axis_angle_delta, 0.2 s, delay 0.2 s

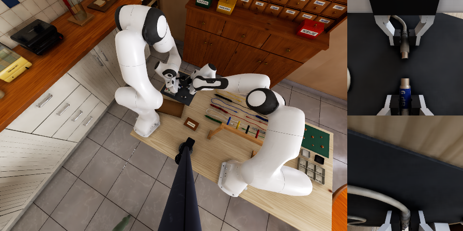R 490 243 16, -20 41 -89, -90 -44 0, 12. L 451 323 16, 27 -57 -78, -90 -43 0, 13. Camera -112 30 886, 31 20 -93, 53 -85 0

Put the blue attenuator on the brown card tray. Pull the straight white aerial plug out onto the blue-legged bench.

right position: 0.0 0.0 0.0; gripper: 3.7
left position: 0.0 0.0 0.0; gripper: 0.0
